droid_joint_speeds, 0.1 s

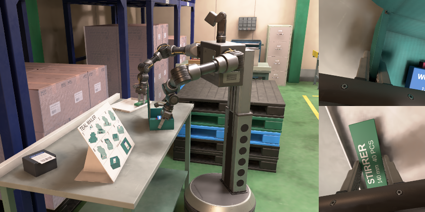R joints 88 54 -121 83 -49 4 79, 535 -464 883, 11 9 -99, 66 -75 0, 41. L joints 84 17 -119 106 -56 -38 -13, 512 118 878, 40 -6 -91, -14 -99 0, 9. Torso joints 828. Base. Camera 915 1908 1589, -21 -93 -30, -97 22 -1

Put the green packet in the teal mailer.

[0.20, 0.10, 0.06, 0.16, -0.21, 0.01, 0.04, 0.65, 0.00, 0.00, 0.00, 0.00, 0.00, 0.00, 0.00, 0.94, 0.000, 0.000, 0.000, 0.00]
